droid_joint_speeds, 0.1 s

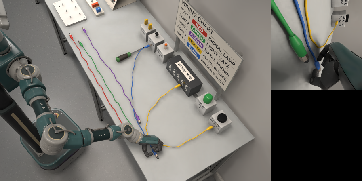R joints 79 110 -107 90 26 -33 30, 285 -768 1, -20 -67 -71, 96 -29 1, 13, tips 17 28 106, 17 67 107, 6 44 74, -10 40 66, -21 39 59. Torso joints 643. Base. Camera -79 -992 1300, 37 37 -86, 71 -71 0

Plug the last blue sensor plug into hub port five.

[0.00, 0.00, 0.00, 0.00, 0.00, 0.00, 0.00, 0.92, 0.000, 0.000, 0.000, 0.000, 0.000, 0.000, 0.000, 0.000, 0.000, 0.000, 0.000, 0.000, 0.000, 0.000, 0.000, 0.000, 0.000, 0.000, 0.00]
